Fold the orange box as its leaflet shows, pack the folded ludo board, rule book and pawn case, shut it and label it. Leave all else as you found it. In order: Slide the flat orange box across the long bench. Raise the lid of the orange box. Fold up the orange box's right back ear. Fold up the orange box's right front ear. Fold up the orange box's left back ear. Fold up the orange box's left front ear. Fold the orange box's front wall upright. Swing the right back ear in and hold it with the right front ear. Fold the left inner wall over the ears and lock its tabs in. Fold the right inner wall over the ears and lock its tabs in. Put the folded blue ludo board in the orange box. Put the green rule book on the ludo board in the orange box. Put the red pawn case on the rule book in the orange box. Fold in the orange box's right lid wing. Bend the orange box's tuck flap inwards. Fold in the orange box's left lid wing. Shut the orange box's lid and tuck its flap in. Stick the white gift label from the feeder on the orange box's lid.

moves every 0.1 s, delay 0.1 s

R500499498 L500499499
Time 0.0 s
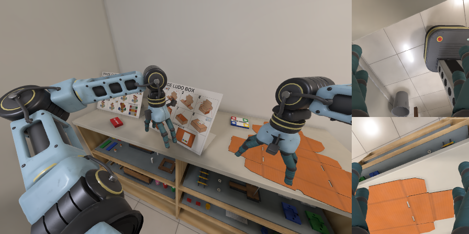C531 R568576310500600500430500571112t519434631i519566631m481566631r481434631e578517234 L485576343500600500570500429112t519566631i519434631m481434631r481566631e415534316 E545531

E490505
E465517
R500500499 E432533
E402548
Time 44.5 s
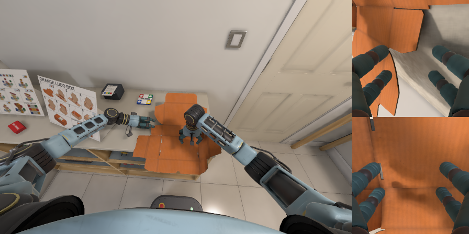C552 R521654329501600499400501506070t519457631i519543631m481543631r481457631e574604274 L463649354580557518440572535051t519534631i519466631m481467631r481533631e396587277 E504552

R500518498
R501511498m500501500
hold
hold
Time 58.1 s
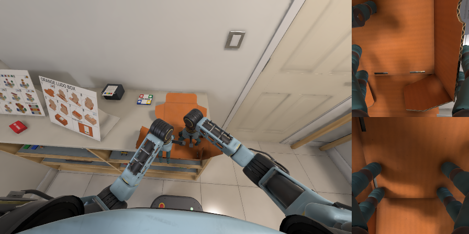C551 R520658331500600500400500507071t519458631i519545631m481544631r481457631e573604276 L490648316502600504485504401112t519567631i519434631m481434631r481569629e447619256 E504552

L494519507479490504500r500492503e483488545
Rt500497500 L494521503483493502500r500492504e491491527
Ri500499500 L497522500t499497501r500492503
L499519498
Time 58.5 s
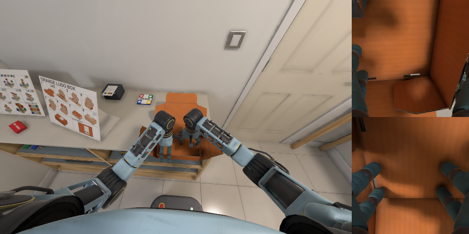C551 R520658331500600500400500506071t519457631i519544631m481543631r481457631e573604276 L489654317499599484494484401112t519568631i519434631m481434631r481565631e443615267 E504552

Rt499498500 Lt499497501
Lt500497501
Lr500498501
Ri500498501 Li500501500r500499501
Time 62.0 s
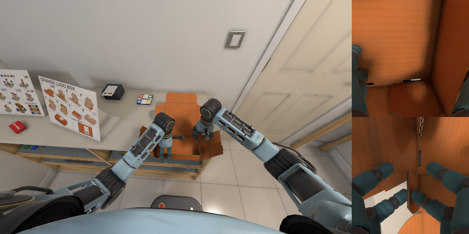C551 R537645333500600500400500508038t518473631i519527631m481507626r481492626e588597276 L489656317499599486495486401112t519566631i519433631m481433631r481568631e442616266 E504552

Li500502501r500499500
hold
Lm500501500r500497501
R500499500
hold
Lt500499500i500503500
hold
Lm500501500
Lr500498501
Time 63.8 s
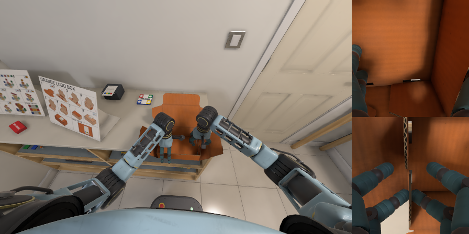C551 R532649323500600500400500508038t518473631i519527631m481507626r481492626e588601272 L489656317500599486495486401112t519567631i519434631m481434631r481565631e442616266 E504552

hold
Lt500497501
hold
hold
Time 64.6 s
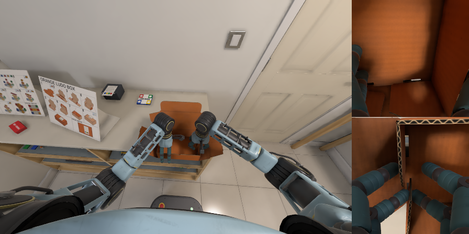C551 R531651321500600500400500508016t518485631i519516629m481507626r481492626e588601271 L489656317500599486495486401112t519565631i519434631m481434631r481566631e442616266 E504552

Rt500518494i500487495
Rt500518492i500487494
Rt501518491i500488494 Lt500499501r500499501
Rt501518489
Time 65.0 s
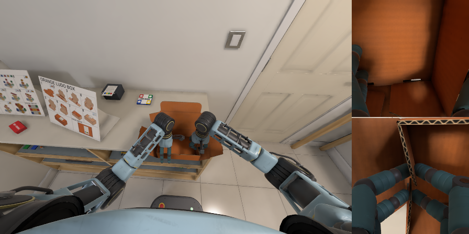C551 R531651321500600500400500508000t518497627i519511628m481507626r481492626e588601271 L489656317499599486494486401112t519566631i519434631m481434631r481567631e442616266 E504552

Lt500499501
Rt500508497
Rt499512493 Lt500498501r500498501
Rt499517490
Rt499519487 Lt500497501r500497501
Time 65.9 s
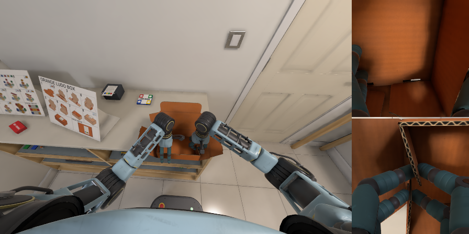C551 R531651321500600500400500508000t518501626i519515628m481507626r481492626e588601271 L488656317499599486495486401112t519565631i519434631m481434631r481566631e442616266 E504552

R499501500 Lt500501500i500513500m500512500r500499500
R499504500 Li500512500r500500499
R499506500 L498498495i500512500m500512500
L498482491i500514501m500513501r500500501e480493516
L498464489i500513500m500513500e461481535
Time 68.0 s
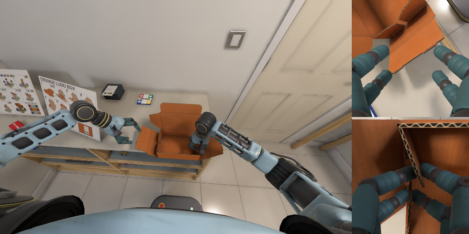C551 R531652321500600500400500508000t518503624i519516628m481506625r481492626e589601270 L448624324555583510437549439051t519535631i519467631m481467631r481536631e376565255 E504552

L482527507518525481500t500488498i500517497m500517497r500484497
L485530507518525481500t500499500i500499500m500499500r500499500
L488533506518525481500t500503501
L492536506518525481500
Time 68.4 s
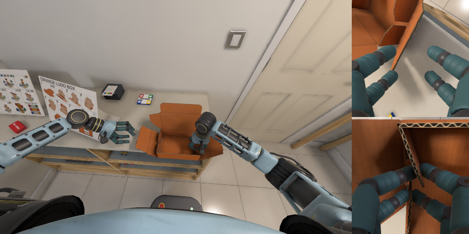C551 R531652320500600500400500508000t518503624i519516628m481506625r481492626e589601270 L442634326575566506438573471039t519529631i519474630m481474630r481528630e380577254 E504552

L495538506518525481500
L500532505514521485500t500501500
L502519502509513491500
hold
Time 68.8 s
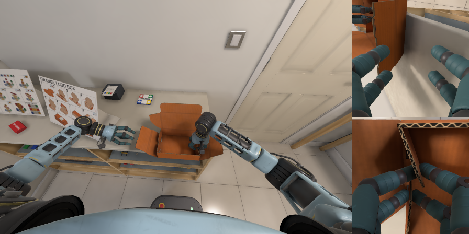C551 R531652320500600500400500508000t518503624i519516628m481506625r481492626e589601270 L440645328588548495452588501049t519533631i519467631m481468631r481533631e390592260 E504552

L502502499
hold
L501500500
hold
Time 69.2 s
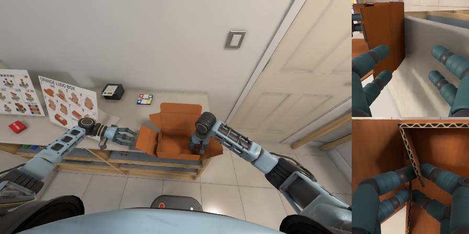C551 R531652320500600500400500508000t518503624i519517628m481506625r481492626e589601270 L440646328588547493453588504049t519533631i519467631m481467631r481533631e391593261 E504552

hold
L500499499
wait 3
L515498500500501504500
L528495501500501506500
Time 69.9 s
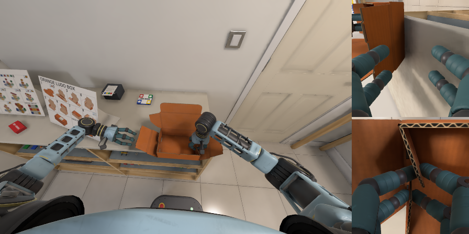C551 R531652320500600500400500508000t518503624i519517628m481506625r481492626e589601270 L440646328588547493453588504049t519533631i519467631m481467631r481533631e391593261 E504552

L536489500
L535483499500500501500
L534481497500500502500
L534481497501500506500
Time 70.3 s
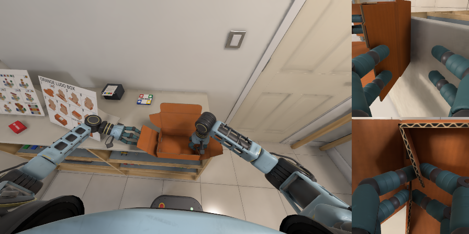C551 R531652320500600500400500508000t518503624i519517628m481506625r481492626e589601270 L452642328585552492449586504049t519533631i519467631m481467631r481533631e390592260 E504552

L536483497501500509500e496492506
L537486497501500511500
L538493497501500510500
L538500496501500509500
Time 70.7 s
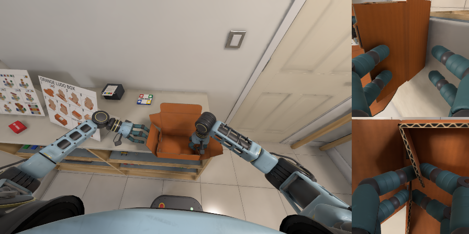C551 R531652320500600500400500508000t518503624i519517628m481506625r481492626e589601270 L464637327579561493439579505049t519533631i519467631m481467631r481533631e390590263 E504552

L539505496501500508500
L537506496501500507500
L527505498501500505500
Lm500497501
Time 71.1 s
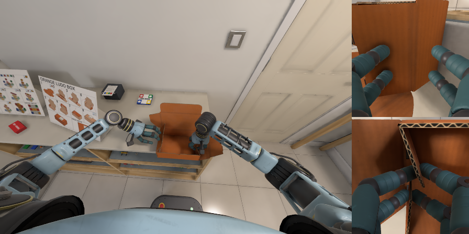C551 R531652320500600500400500508000t518503624i519517628m481506625r481492626e589601270 L476639326573568494432573506049t519533631i519468631m481469631r481533631e394593267 E504552

hold
hold
hold
L504505499505500507500t500495500i500505500m500505500r500495500
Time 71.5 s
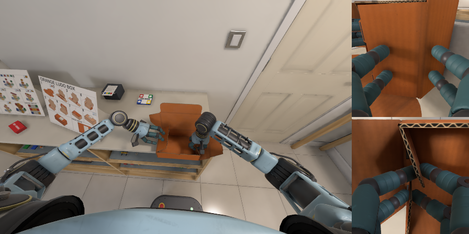C551 R531652320500600500400500508000t518503624i519517628m481506625r481492626e589601270 L478639326572569494431572506049t519533631i519467631m481468631r481533631e395594267 E504552

L506510499511500513500
L506513500516499517500t500495500i500505500r500495500
L504513501519498517500t500495500m500505500r500495500
L503512502521496516500t500494500i500505500m500505500r500495500
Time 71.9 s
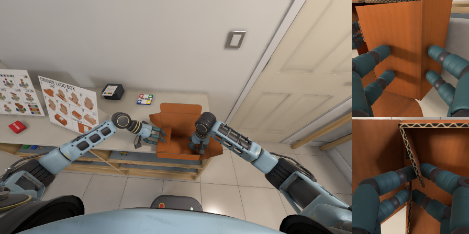C551 R531652320500600500400500508000t518504624i519517628m481506625r481492626e588601270 L479642326562579504422561514043t519528631i519468631m481472631r481528631e394593268 E504552

L502512503522496516500t500494500m500505500r500495500
L502512505522494516500t500501500i500501500m500505500r500495500
L502513507522493516500m500505500r500501500
L501512507522492516500m500505500
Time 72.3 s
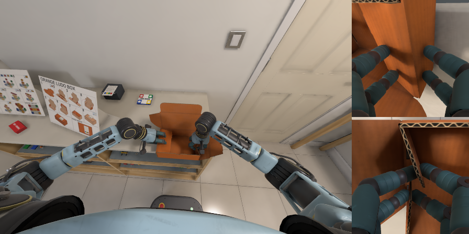C551 R531652321500600500400500508000t518504624i519517629m481506625r481492626e589601271 L480646328546585528411540523041t519524631i519467631m481478631r481523631e395595266 E504552

L500510507521492515500i500501500m500505500
L499507507520491515500t500498500m500501500r500498500
L498505507519490514500t500495499i500507499m500505498r500492499
L498504506519490512500t500492498i500512498m500510496r500488497
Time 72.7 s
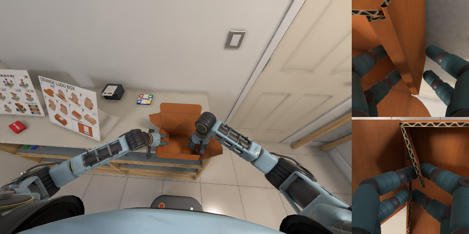C551 R531652321500600500400500508000t518504624i519517629m481506625r481492626e588601271 L480649331527581551404519521043t519525631i519466631m481480631r481524631e400601263 E504552

L498502505519491509500t500492497i500515497m500513495r500487496
L498501504517491508500i500512498
L499500503514492507500t500494499i500511498m500511497r500490497
L499500502510494505500
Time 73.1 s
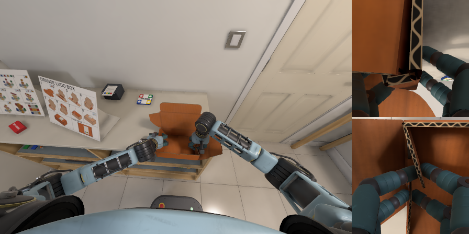C551 R531652321500600500400500508000t518504624i519518629m481506625r481492626e588601270 L479650333512571569401504513023t519516628i519477629m481487629r481515629e405606260 E504552

L499500501507497503500
Li500503500
Li500501500
hold
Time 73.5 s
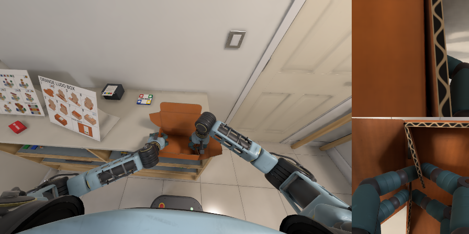C551 R531652321500600500400500508000t518505624i519518629m481506625r481492626e588601270 L478650333507566575400500509016t519513629i519481629m481488629r481513629e406607259 E504552

Lm500509496
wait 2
Lt500493497i500511496m500518491r500485493
L500498500t500486493i500522490m500528483r500475486
L500497500t500485492i500522489m500529481r500473484
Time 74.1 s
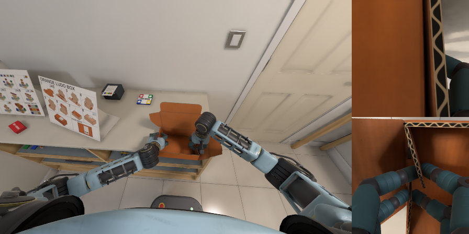C551 R531652320500600500400500508000t518505624i519518629m481506625r481492626e588601270 L478650333507566575400500509007t519511628i519488627m481490629r481511628e406607259 E504552

L500496500t500487494i500518491m500528482r500476486
Li500514493
hold
L500499499500499499500t500488494
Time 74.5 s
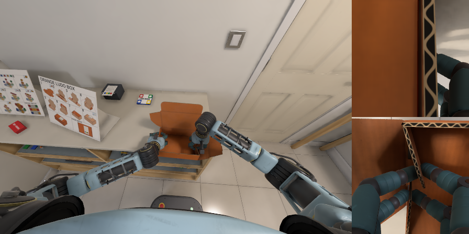C551 R531652320500600500400499508000t518505624i519518629m481506625r481492626e588601270 L478649334507566575400500510004t519510627i519490626m481491628r481510628e406607259 E504552

Lm500528482
hold
hold
L500502499501499500500t500492497i500508497m500522488r500482491
L500505499502499500500t500495498i500503498m500518490r500486493
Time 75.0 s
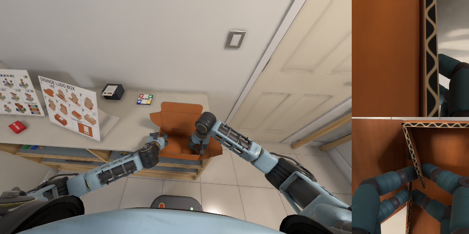C551 R531652320500600500400500508000t518505624i519518629m481506625r481492626e588601270 L478649333507565575400500509004t519510627i519490626m481490628r481510628e406607259 E504552

L500508499505499500500t500497499i500501500m500515492r500489495
L500510498509499499500t500498500i500498501m500513494r500491496
L500511497511499499500t500499500i500497501m500511495r500493497
L500512496511500499500t500500501i500497501m500510495r500494497
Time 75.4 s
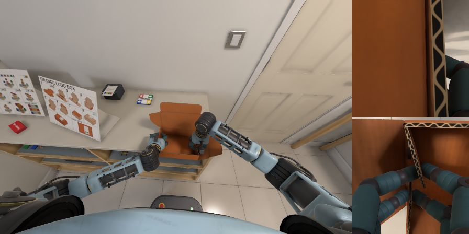C551 R531652321500600500400500508000t518505623i519518629m481506625r481492626e588601271 L478651334506559580400500508007t519512628i519488627m481490629r481511628e407608257 E504552

L500513496m500509497
Li500498501m500508497r500494498
Lt500499499i500498501m500507497r500494498
hold
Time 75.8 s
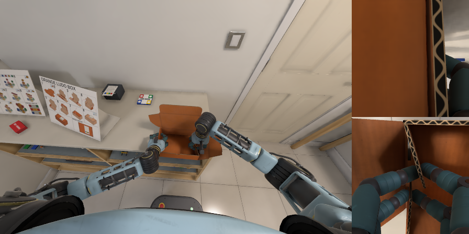C551 R531652321500600501400500508000t518505623i519518629m481506625r481493626e588602271 L479651334508559581400500509011t518513629i519486628m481491628r481513629e406608257 E504552

Lt500499499i500498500m500506498r500494498
hold
L499509501504497501500m500505498
L499502503496497502500
L499501503496497502500
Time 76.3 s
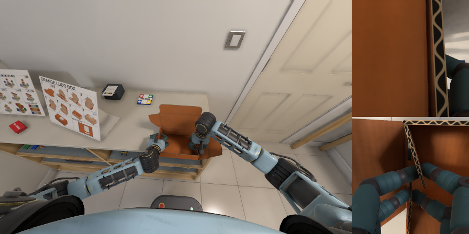C551 R531652321500600500400500508000t517505623i519518629m481506625r481493626e589601271 L479651333506562578400499508013t518514629i519484628m481491629r481513629e407609258 E504552

L500503501504497501500
L500506498512498500500r500495498
L500509497515499499500
L500511497513500499500
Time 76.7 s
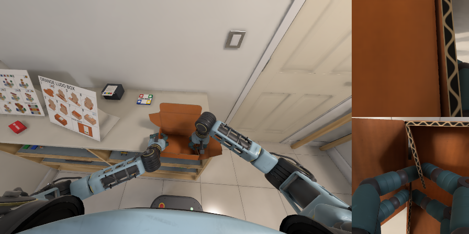C551 R531652321500600500400500508000t517505623i519518629m481506625r481493626e588601271 L478651334504559581400498506013t518514629i519484628m481491629r481513629e408609257 E504552

L499513499
hold
hold
hold
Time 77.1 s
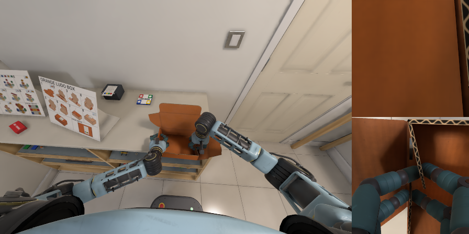C551 R531652321499600500400499508000t518506622i519519629m481507625r481493626e588601271 L479653333502556583400497504016t518516629i519484628m481494627r481516630e409611256 E504552

hold
L497499502497504498500
L497493503490504498500
L497495502495505498500
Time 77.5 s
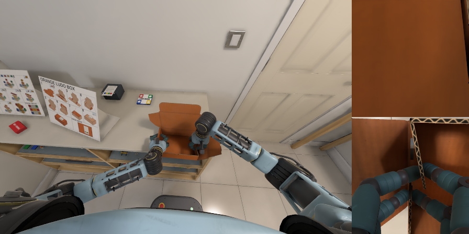C551 R531652320499600500400499508000t518506622i519519629m481507625r481493626e588601270 L478652333501561579400497504016t518516629i519484628m481493628r481515630e409610256 E504552

L499500499504504498500
L500506497511503498500t500497499m500505497
L500507496512502498500
L500509496509503498500m500505498r500493497
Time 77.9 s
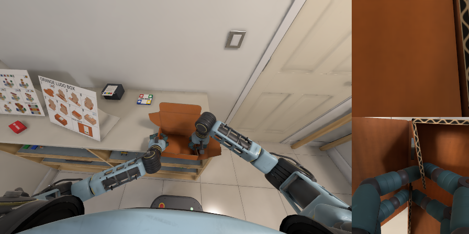C551 R531652321499600500400499508000t518506622i519519629m481506625r481493626e588601271 L478652334503556582400498505016t518516629i519484628m481493627r481515630e408610256 E504552

Lm500503499r500492497
hold
hold
hold
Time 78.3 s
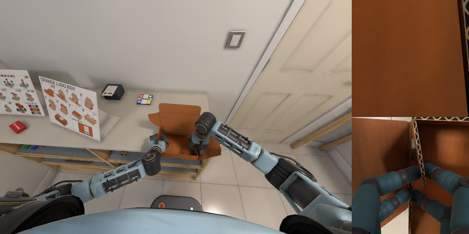C551 R531652321499600500400499508000t518506622i519519629m481507625r481493626e588601271 L478653333503556583400498505017t518517630i519484628m481494627r481517630e409610255 E504552

hold
L499500501498501499500t500496499m500501500r500493498
L499494502492501500500t500499500r500497499
L497490504490505499500t500501500i500499500m500499500r500501500
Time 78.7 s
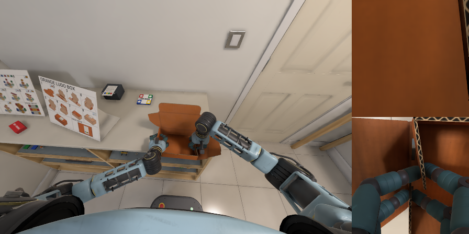C551 R531652320499600500400499508000t518507622i519519629m481507626r481493626e588601270 L478652333502561579400498504017t518517630i519484628m481494628r481517630e409610256 E504552

L495489505491509498500i500501500r500502500
L495493505496508497500t500501500
L498497504
L499499503501502499500i500501500
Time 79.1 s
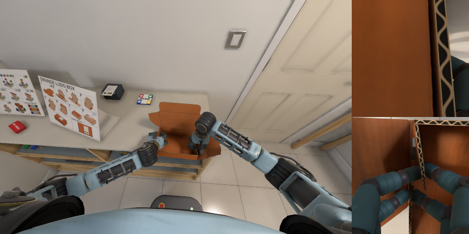C551 R531652320499600500400499508000t518507622i519520630m481507626r481493626e588601270 L477650335509566574401500512017t518518630i519485628m481491628r481518630e405607258 E504552

hold
Lm500503498
hold
Lm500504498
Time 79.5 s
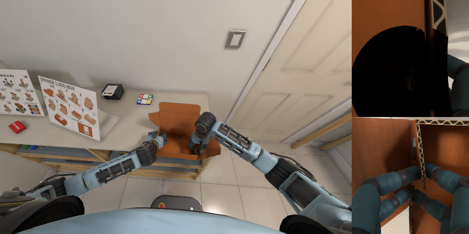C551 R531652320499600500400499508000t518507622i519520630m481507626r481493626e588601270 L477650335510566575401500513017t518518630i519485628m481491627r481518630e405607258 E504552

hold
Lt500498501i500498503m500493503r500497501
Lm500492504
Lt500497501i500499503r500497501
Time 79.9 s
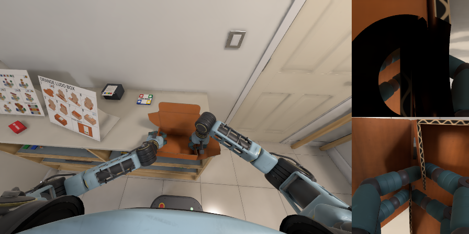C551 R531652320499600500400499508000t518507622i519520630m481507626r481493626e588601270 L477650335510566575401500513017t518517631i519484630m481488629r481517631e405607258 E504552

Lt500496500i500502501r500496500
Lt500496500i500504500r500495500
Lt500495500i500505500r500498500
Lt500501500i500505500r500501500
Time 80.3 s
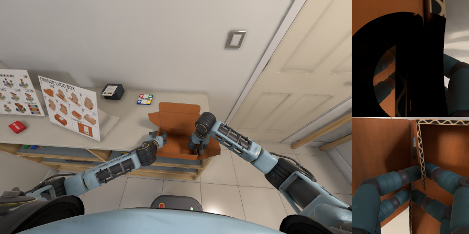C551 R531652320500600500400500508000t518507622i519520630m481507626r481493626e589601270 L477650335510566575401500513010t518513631i519486631m481484631r481514631e405607258 E504552

Li500504500r500501500
Li500505500
Li500505500
Li500501500m500501500r500498500
Lt500491497i500513494m500514495r500485494
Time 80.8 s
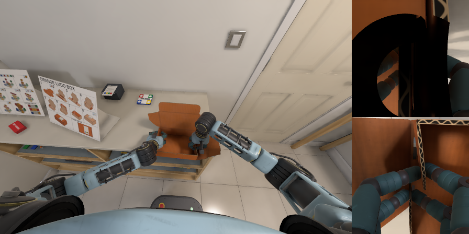C551 R531652320499600500400499508000t518507622i519520630m481507626r481493626e588601270 L477650335510566575401500513008t518515631i519491632m481484631r481516632e405607258 E504552

Lt500482492i500525485m500526487r500472486
Lt500477488i500533477m500532480r500466478
Li500532477m500526483
Lt500480489i500532477
Lr500468480
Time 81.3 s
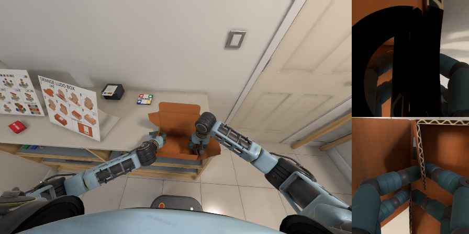C551 R531652320499600500400500508000t518507622i519520630m481507626r481493626e589601270 L477650335510566575401501512003t518511629i519492630m481492629r481511630e405607258 E504552

L501499499
L501498499
L501497499
L501497499
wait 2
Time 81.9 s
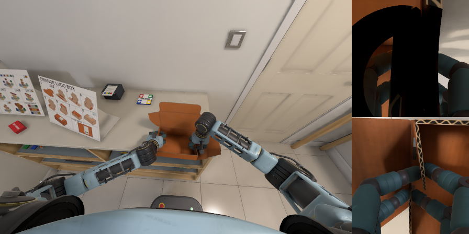C551 R531652320499600500400499508000t518507622i519520630m481507626r481493626e589601270 L477649335510566575401500512003t518511629i519493630m481492629r481511630e405607258 E504552

hold
L500502499501500500500t501484493i500526484m500521488r500474485
L500505499502499501500t501487494i500522487m500517491r500478488
L500508498506499500500t500489496i500519489m500514493r500481491
L500510497509499499500t500491496i500517491m500512494r500483492
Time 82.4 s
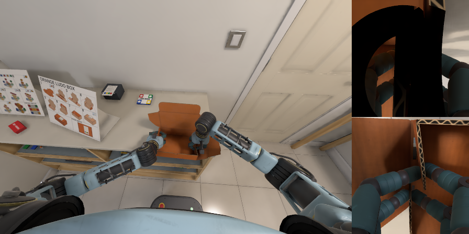C551 R531652320499600500400499508000t518507622i519520630m481507626r481493626e589601270 L477650335509563577401500512003t519512630i519492630m481492629r481512630e405607257 E504552

L500512497511500499500t500492497i500516492m500510495r500485493
L500514496511500499500t500493497i500514493m500509495r500486493
Li500513494m500509496r500486494
Lm500508496r500487494
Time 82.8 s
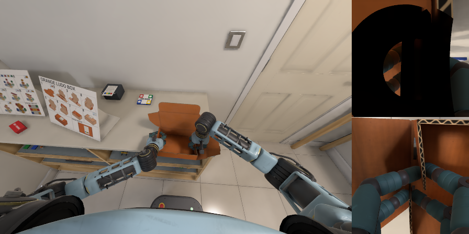C551 R531652321499600500400499508000t518507622i519520630m481507626r481493626e588602271 L477651336509557582401500511004t518513630i519492630m481491629r481513631e405608256 E504552

Li500512494
Lt501493498i500512495m500507497
L499512497i500511495
Lr500487495
Lt500496499i500506498m500503499r500493498
Lt499500500i500500499m500499500r500499500
Lt500502500i500498500m500498500r500502500
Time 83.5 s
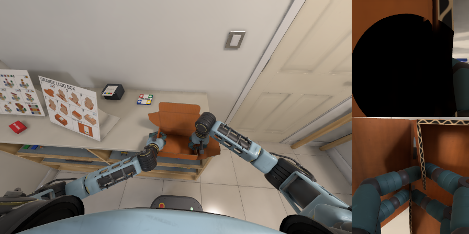C551 R531652321499600500400499508000t518507622i519520630m481507626r481493626e588602271 L477651335509558581401500512005t518514630i519492630m481491629r481514631e405608256 E504552

L499512498508500499500t500504499i500496500m500496500r500504499
Lt500508500i500487501m500490501r500508500
L498511501t501510501i500487501m500489502r500509500
Lt501505501m500491502r500506500
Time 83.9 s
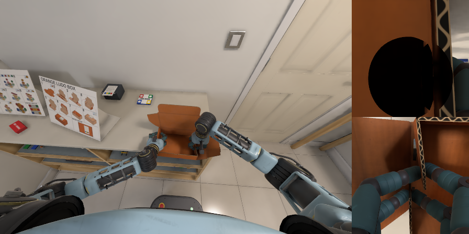C551 R531652321500600501400499508000t518507622i519520630m481506625r481493626e588602271 L478651335510558581401500513019t518520630i519485631m481485630r481520631e405608256 E504552

Lm500494501r500502500
Lt500499500
Li500499500
L498508503504499500500
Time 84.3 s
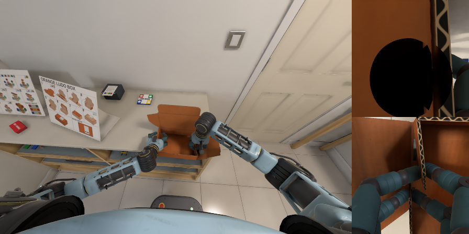C551 R531652321500600501400499508000t518507622i519520630m481506625r481493626e588602271 L477651335510558581401500513029t519523631i519478631m481478631r481523631e405608256 E504552

L497501504497499500500
L497490503491499501500
L498478499488499501500
L499467493485500501500
